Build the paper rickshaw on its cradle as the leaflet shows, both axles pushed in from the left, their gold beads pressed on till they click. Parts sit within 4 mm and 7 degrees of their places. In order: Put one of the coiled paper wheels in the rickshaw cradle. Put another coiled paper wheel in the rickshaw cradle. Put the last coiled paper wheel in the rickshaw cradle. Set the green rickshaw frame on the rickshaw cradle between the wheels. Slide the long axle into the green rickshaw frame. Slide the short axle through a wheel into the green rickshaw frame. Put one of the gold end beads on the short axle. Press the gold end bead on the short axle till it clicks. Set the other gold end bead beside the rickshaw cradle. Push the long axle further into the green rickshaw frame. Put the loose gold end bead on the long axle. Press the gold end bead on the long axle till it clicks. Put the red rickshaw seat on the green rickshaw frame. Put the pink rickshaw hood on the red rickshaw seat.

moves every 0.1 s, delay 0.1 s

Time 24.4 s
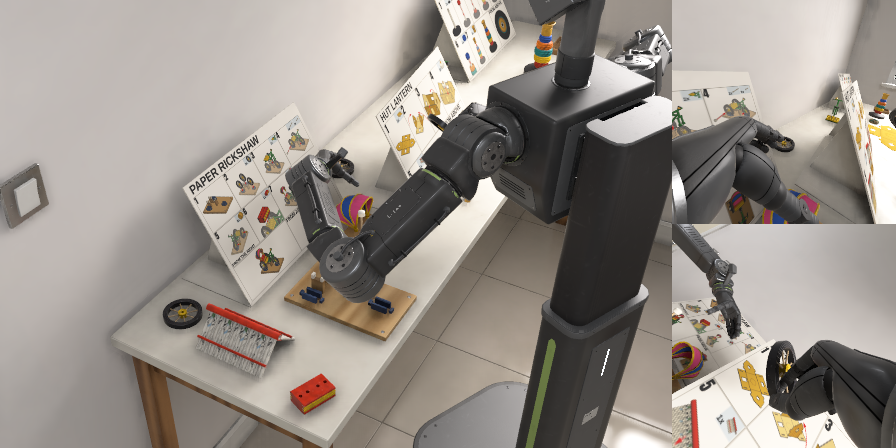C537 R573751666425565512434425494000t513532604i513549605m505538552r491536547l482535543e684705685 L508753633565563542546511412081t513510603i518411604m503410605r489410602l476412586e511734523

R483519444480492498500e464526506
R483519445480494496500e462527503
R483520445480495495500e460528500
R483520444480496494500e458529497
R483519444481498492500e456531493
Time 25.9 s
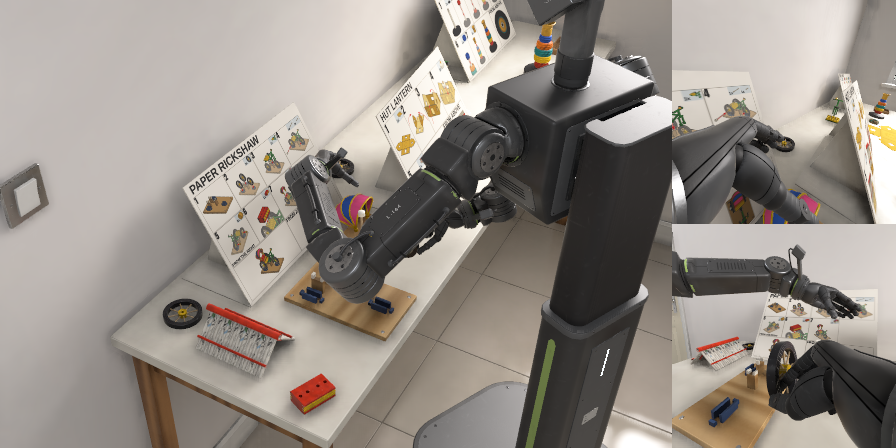C537 R546774587449566445415471544000t513531604i513549605m505538552r491536547l482535543e626745665 L508753633565563542546511412081t513510603i518411604m503410605r489410602l476412586e511734523

R476503449484503489500e474517453
R480505459487503492500e490520456
R487508471490503496500e503521462
R494507485494502499500e507515476
hold
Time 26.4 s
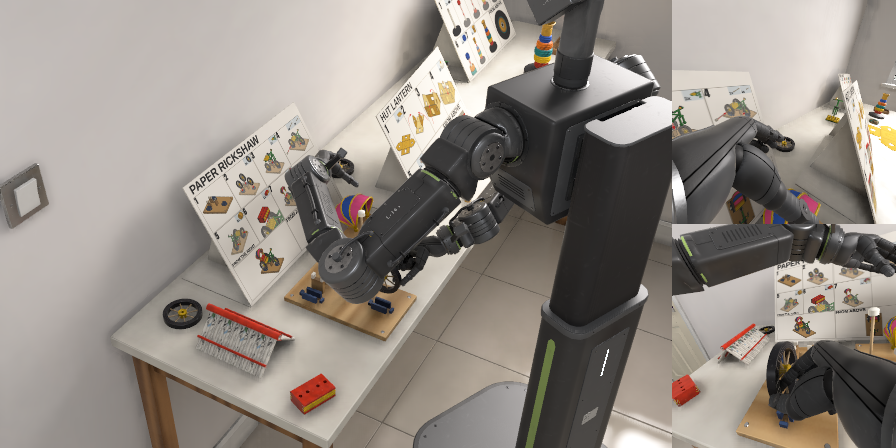C537 R536777564456558432415497552000t513531604i513549605m505538552r491536547l482535543e619755643 L508753633565563542546511412081t513510603i518411604m503410605r489410602l476412586e511734523

hold
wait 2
R502499500500500500500
hold
R502502500
R503508500500499500500t500513496i503486495e506504497
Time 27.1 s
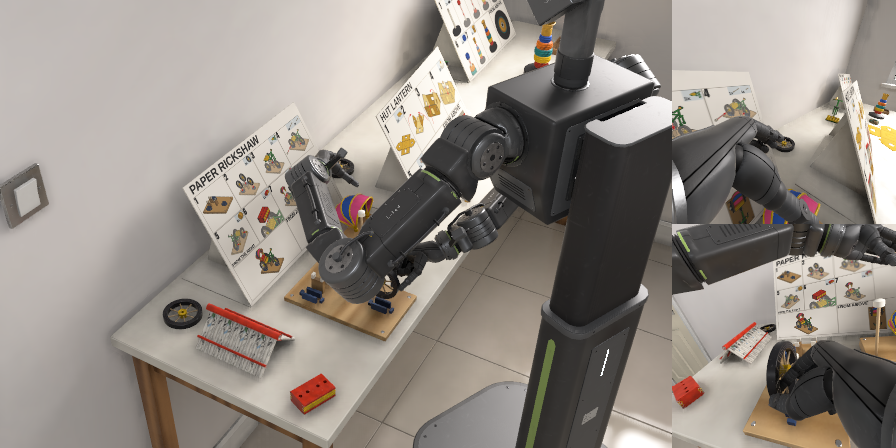C537 R536778564455557431415497553000t513531604i513549605m505538552r491536547l482535543e619755643 L508753633565563542546511412081t513510603i518411604m503410605r489410602l476412586e511734523

R504510499500498500500e509506496
R503509499e510507494
R502507500e509506494
R501506500e508506493
R501505500t503513495e508506493
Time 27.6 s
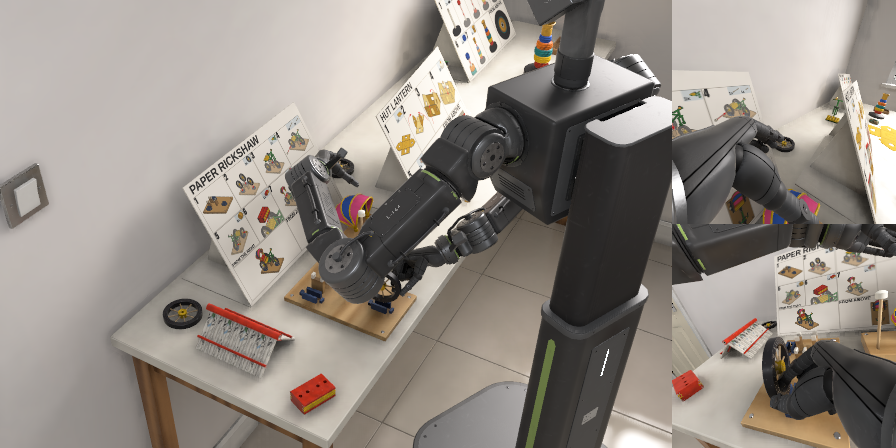C537 R536781564457557430414497551000t511532605i516548606m505538552r491536547l482535543e623758641 L508753633565563542546511412081t513510603i518411604m503410605r489410602l476412586e511734523

R501507500e509506492
R502508500e508505493
R502509500
R502507500t504512495
R501505500
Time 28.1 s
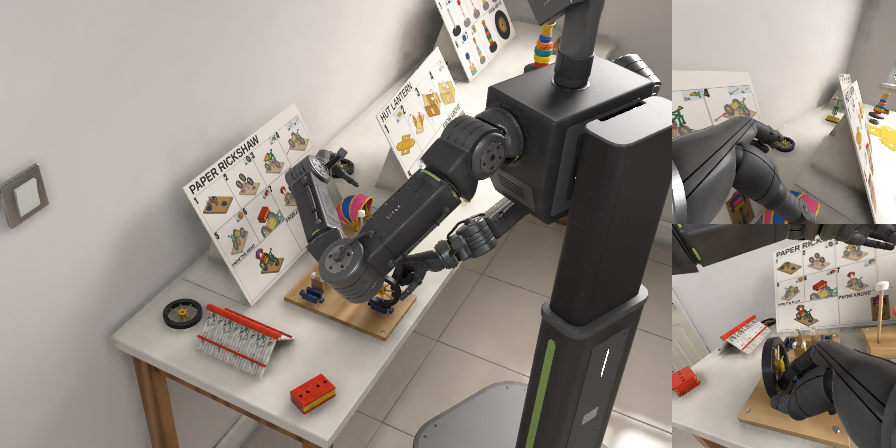C537 R537785564457557430414497551000t511532604i516548606m505538552r491536547l482535543e627760638 L508753633565563542546511412081t513510603i518411604m503410605r489410602l476412586e511734523

hold
Rt506514496i500488495
hold
hold
Rt503507498i500494498
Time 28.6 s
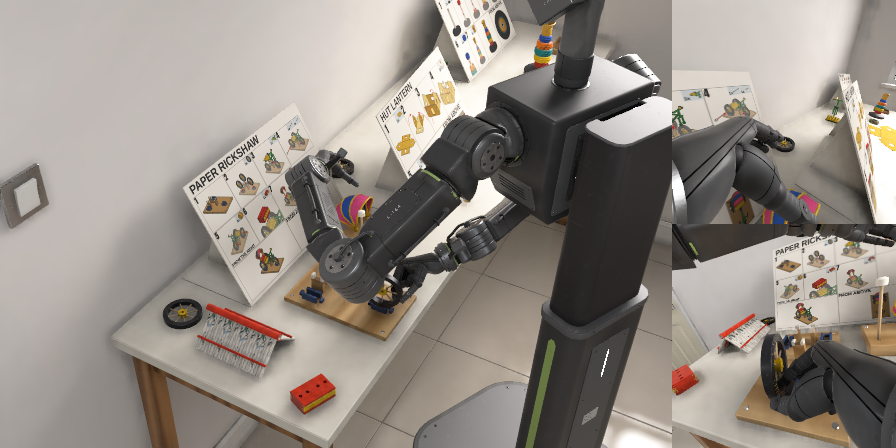C537 R536786564457557431414497551000t511530605i515547605m505538552r491536547l482535543e627760638 L508753633565563542546511412081t513510603i518411604m503410605r489410602l476412586e511734523

R501500499t500500499i501500500
Rt500499499i501501500
Rt500499499i500502500
R501500500t501499500i500502500
R502499501t501498500i500503500
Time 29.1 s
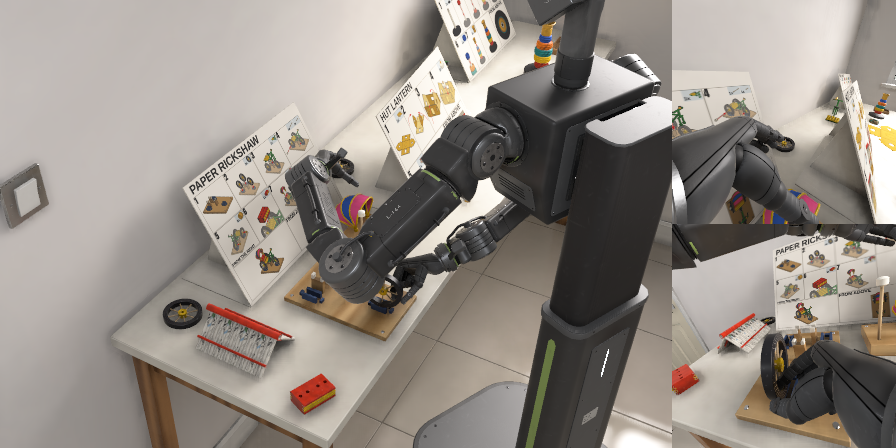C537 R536786564457557431414497551003t510528604i516548605m505538552r491536547l482535543e627760637 L508753633565563542546511412081t513510603i518411604m503410605r489410602l476412586e511734523

R505495505t501495500i499506500m500499504r500500501l500500501
R508490510t501496500i498505500m500498506r500498505l500498505
R509489512m500499507r500499504l500499503
R508490510t501499500i498501500m500500505
R505494506m500500504r500499503l501500501
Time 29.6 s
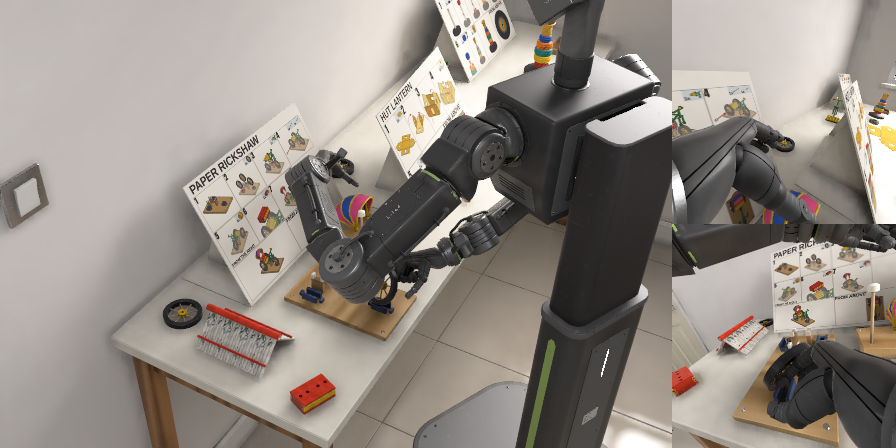C537 R538784566457557431414497551009t512524604i514554605m505536558r491534551l482533546e628760641 L508753633565563542546511412081t513510603i518411604m503410605r489410602l476412586e511734523

Rm500500502
Rm500500502r500499503l500500501
R501499500l500500501
Rr500500502l500500501
R502500501501500501500i499501500l500500501
R503505504503499508500l500500501
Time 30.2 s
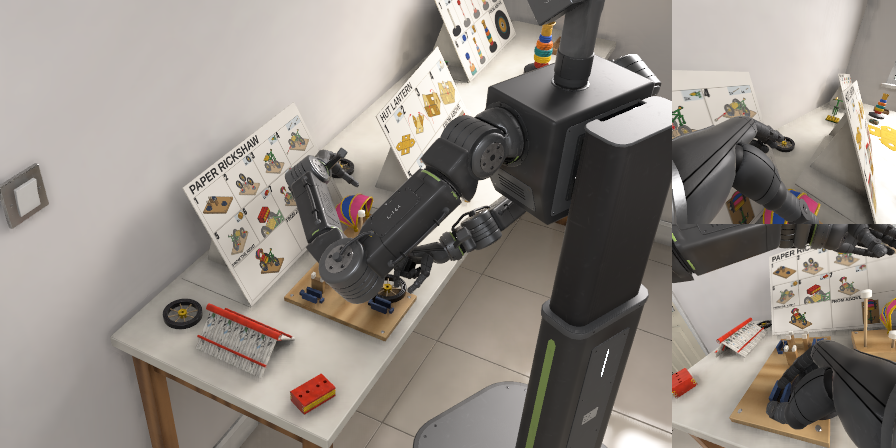C537 R539782568457557431414497551009t512523604i513555605m505536562r491533555l482533548e629760642 L508753633565563542546511412081t513510603i518411604m503410605r489410602l476412586e511734523

R505509507506499515500i500501500e519507496
R508510508509499518500l501500501
R511509507511500518500
R513506505513502517500
R514503504516503515500
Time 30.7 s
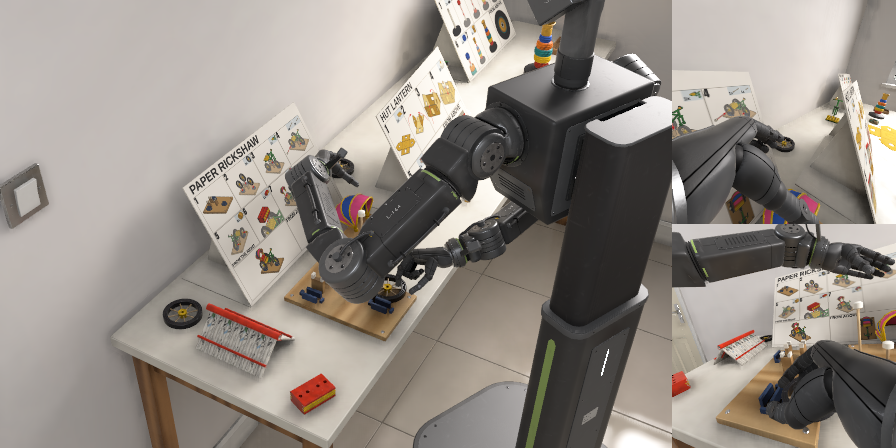C537 R541786572445554437417472549010t512523604i513556605m505537562r491533556l482533549e640763639 L508753633565563542546511412081t513510603i518411604m503410605r489410602l476412586e511734523

R514500503518503512500e516504492
R513498503519504510500e510502497
R512497502520504507500e505501499
R510498502521503504500
R508498503522502502500
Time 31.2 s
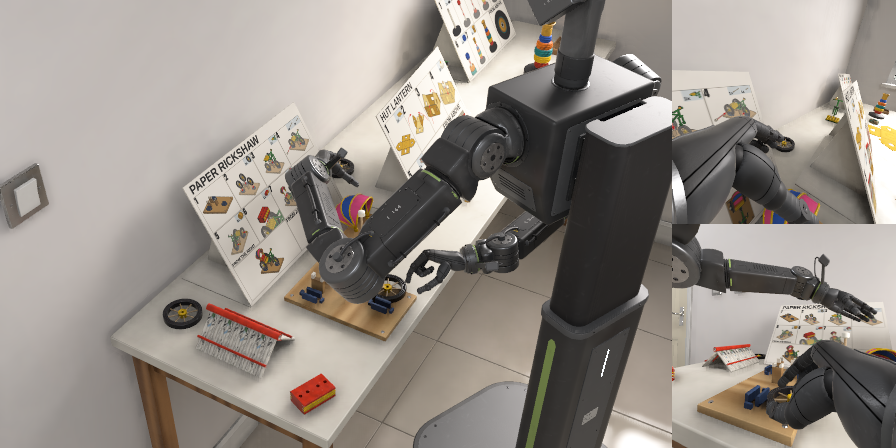C537 R546786574433559455426447542010t512523604i513556605m505537562r491533556l482533549e645765637 L508753633565563542546511412081t513510603i518411604m503410605r489410602l476412586e511734523

R506498504522501500500
R503499505522500498500
R501499505522498497500
R499499505521496496500
R498500506521495494500e484494512
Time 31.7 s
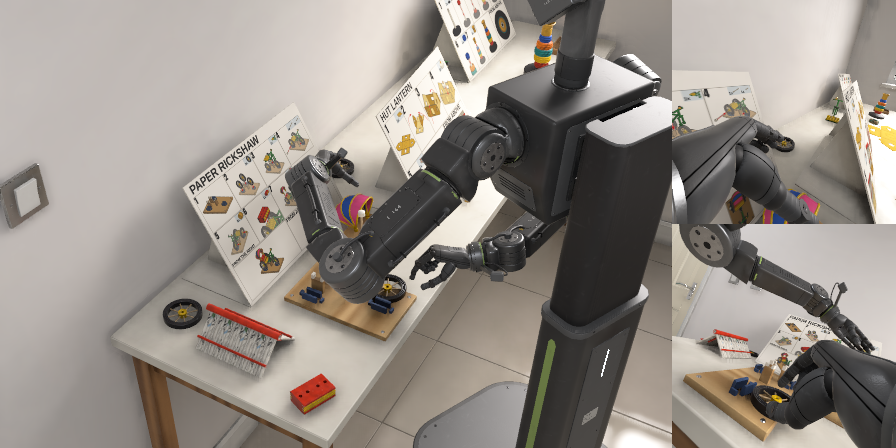C537 R548786577433572480426436519010t512523604i513556605m505537562r491533556l482533549e643764639 L508753633565563542546511412081t513510603i518411604m503410605r489410602l476412586e511734523

R496499507520494493500e480492515
R494499508519493492500e477490517
R494499508518491492500e475488518
R493499507517489491500
R493498507516488491500
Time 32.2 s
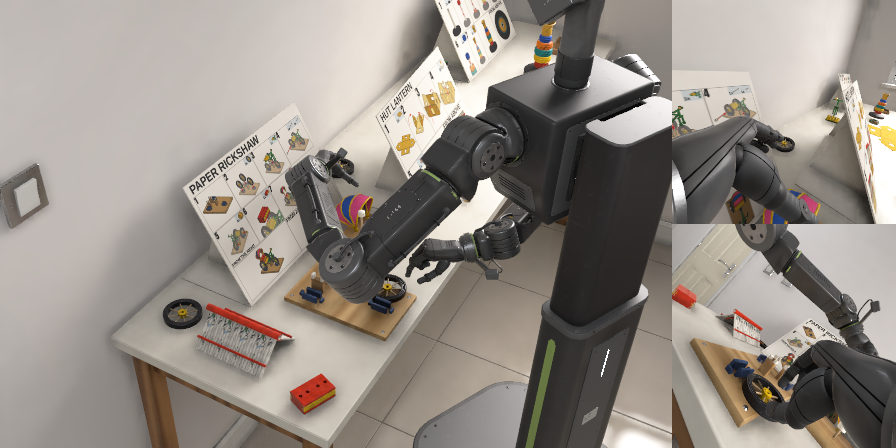C537 R545786581443582497419443491010t512523604i513556605m505537562r491533556l482533549e633759647 L508753633565563542546511412081t513510603i518411604m503410605r489410602l476412586e511734523

R493497508516487490500
R493495508515486490500
R492495507514485490500
R493495506512484491500e466467522
R493495506512484491500
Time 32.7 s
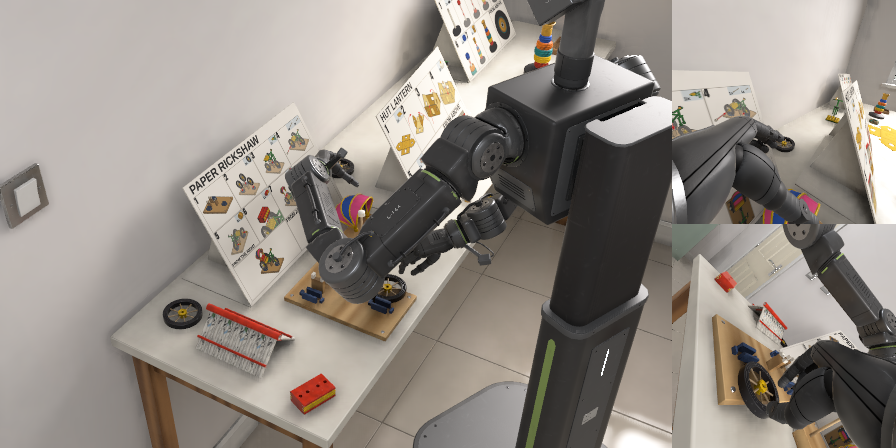C537 R542785584454588506416459464010t512523604i513556605m505537562r491533556l482533549e622751654 L508753633565563542546511412081t513510603i518411604m503410605r489410602l476412586e511734523

R494494506511483492500
R495494505511483492500e477472513
R496494504511482492500e484480508
R497495503511482493500e488486505
R497496502511482495500e489488503
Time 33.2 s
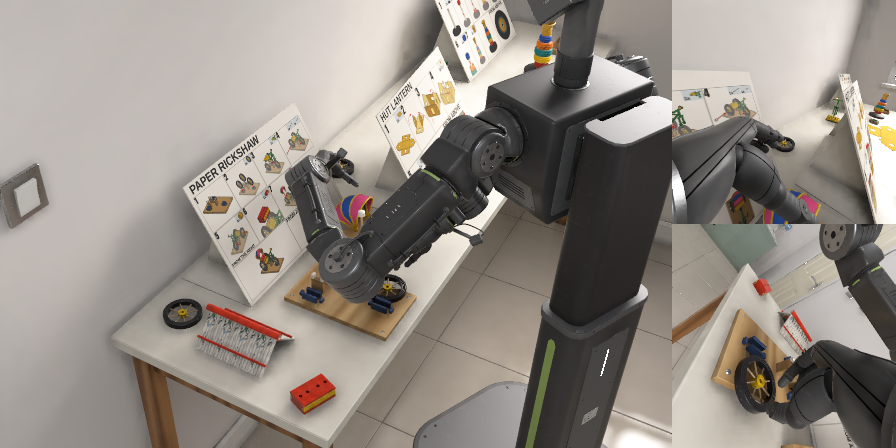C537 R539784587463592512426478437010t512523604i513556605m505537562r491533556l482533549e610738661 L508753633565563542546511412081t513510603i518411604m503410605r489410602l476412586e511734523

R498498501512482496500e490491500
R499501501513482497500e492494497
R500502500512483498500e493497495
R500502499508488499500
hold
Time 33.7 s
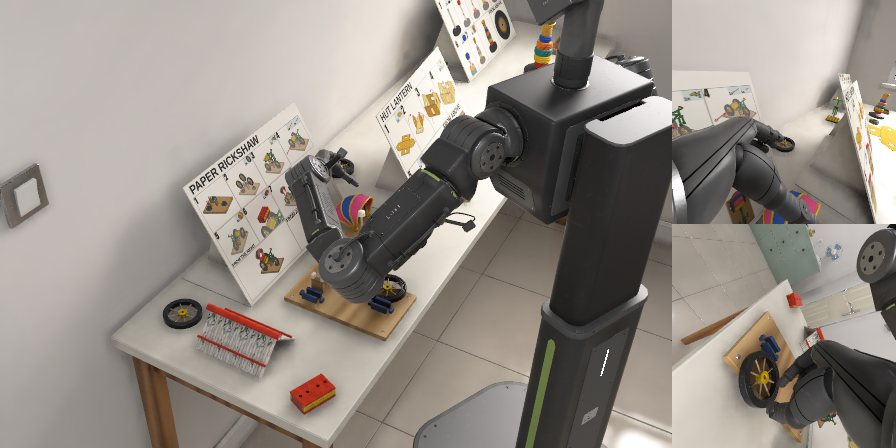C537 R538783587464591519446497416010t512523604i513556605m505537562r491533556l482533549e606734661 L508753633565563542546511412081t513510603i518411604m503410605r489410602l476412586e511734523

hold
R502499500
hold
R501501500
R499508502501499501500e506510496
R498516503501498501500e510517493
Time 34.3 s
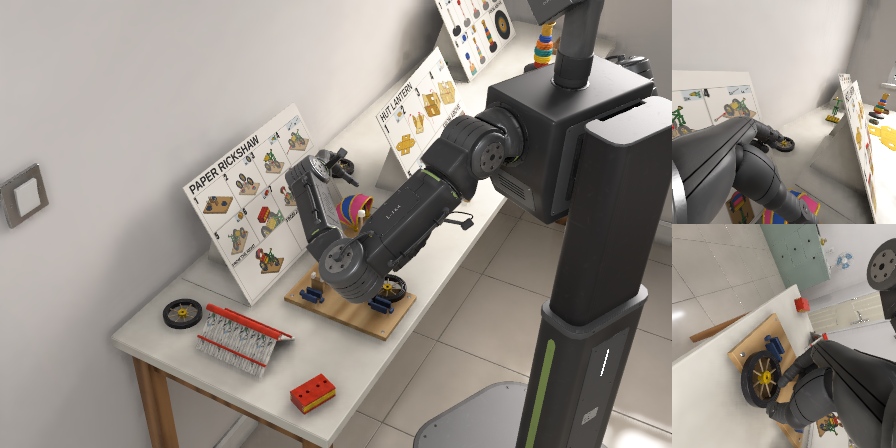C537 R538785588463591521451500413010t512523604i513556605m505537562r491533556l482533549e606734660 L508753633565563542546511412081t513510603i518411604m503410605r489410602l476412586e511734523

R497521504e513521491
R497521503e513521489
R498518502e511517490
R498514501e508513491
Re505507495
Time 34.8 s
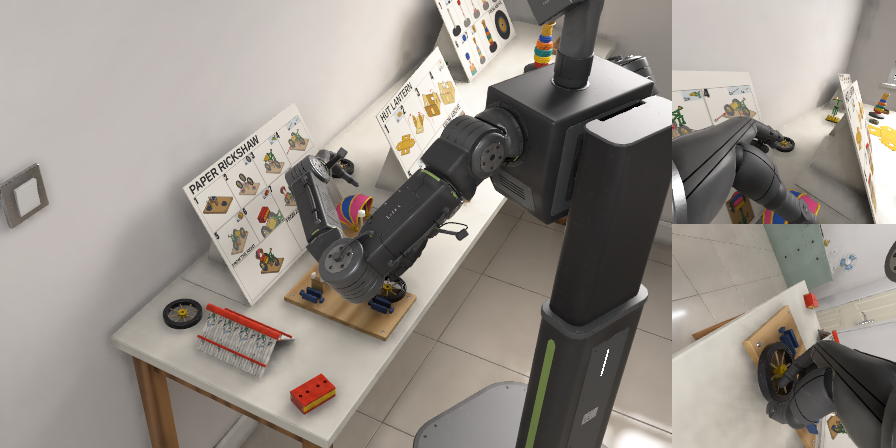C537 R536793589463590520452500412010t512523604i513556605m505537562r491533556l482533549e610742657 L508753633565563542546511412081t513510603i518411604m503410605r489410602l476412586e511734523

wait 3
R502500500
hold
R503500501
R503500501
hold
